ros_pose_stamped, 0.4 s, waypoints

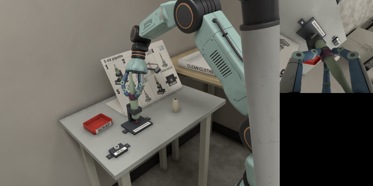R 492 -41 921, -14 48 -87, -22 84 50, 34, tips 0 -25 146, 22 12 146, -22 13 146. Base. Camera -106 541 1351, 62 -64 -46, -75 -65 -10
pose: {position: {x: 0.4920, y: -0.0409, z: 0.9212}, orientation: {x: 0.128, y: -0.958, z: -0.256, w: 0.039}}
gripper: {position: 0.0342}
thumb: {thumb_x: 0.0000, thumb_y: -0.0247, thumb_z: 0.1459}
index: {index_x: 0.0219, index_y: 0.0123, index_z: 0.1462}
middle: {middle_x: -0.0216, middle_y: 0.0134, middle_z: 0.1462}
base: {forward: 0.0000, left: 0.0000, turn_left: 0.000}

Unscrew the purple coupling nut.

pose: {position: {x: 0.4938, y: -0.0390, z: 0.9201}, orientation: {x: 0.392, y: -0.883, z: -0.235, w: 0.109}}
gripper: {position: 0.0191}
thumb: {thumb_x: 0.0000, thumb_y: -0.0138, thumb_z: 0.1416}
index: {index_x: 0.0052, index_y: 0.0045, index_z: 0.1387}
middle: {middle_x: -0.0038, middle_y: 0.0055, middle_z: 0.1380}
base: {forward: -0.0002, left: 0.0001, turn_left: 0.000}
